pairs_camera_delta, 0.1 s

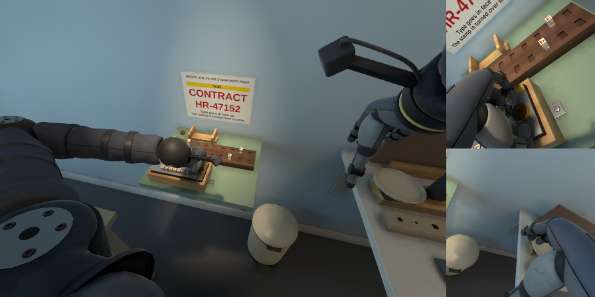R 227 14 311, 0 73 69, 52 -59 62, 96, tips 15 -12 123, 21 106 124, 4 106 125, -13 107 122, -28 104 102. L -82 82 640, 0 73 69, -22 67 -71, 21, tips 17 -22 107, 17 -72 108, 7 -44 74, -10 -41 65, -22 -40 58. Camera 1352, 0 -73 -69

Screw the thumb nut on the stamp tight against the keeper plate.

R: position x=+0 y=+0 z=+0 | L: position x=-5 y=+3 z=-3 grip=+1 thumb thumb_x=+0 thumb_y=+0 thumb_z=+0 index index_x=+0 index_y=-1 index_z=-1 middle middle_x=+0 middle_y=+0 middle_z=+0 ring ring_x=+0 ring_y=+1 ring_z=+1 little little_x=+1 little_y=+0 little_z=+1
